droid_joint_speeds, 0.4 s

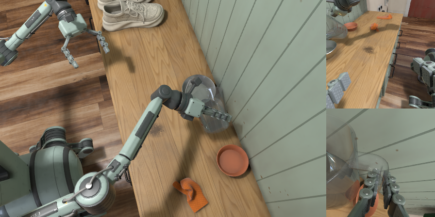R joints 90 -4 -105 46 -145 70 38, 863 -26 165, 82 -37 -44, 9 -67 74, 9. L joints 8 51 23 106 -68 94 -40, 474 304 198, 26 -85 -46, -91 -38 18, 116. Torso joints 28. Camera 574 -272 1007, 10 37 -92, 96 -28 0

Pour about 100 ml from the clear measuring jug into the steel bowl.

[0.00, -0.05, -0.03, -0.05, -0.01, 0.02, -0.05, 1.00, 0.00, 0.00, 0.00, 0.00, 0.00, 0.00, 0.00, 0.00, 0.000]
